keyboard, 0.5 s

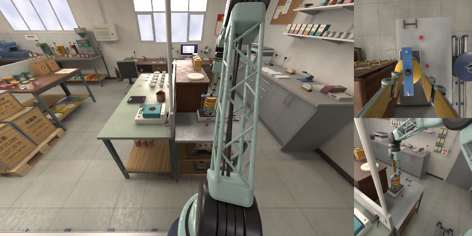R 321 464 975, 0 100 1, -18 1 -98, 54. Base. Camera 805, 0 63 78, 100 0 0

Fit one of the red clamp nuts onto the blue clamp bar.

> a9 f16 s68 e20
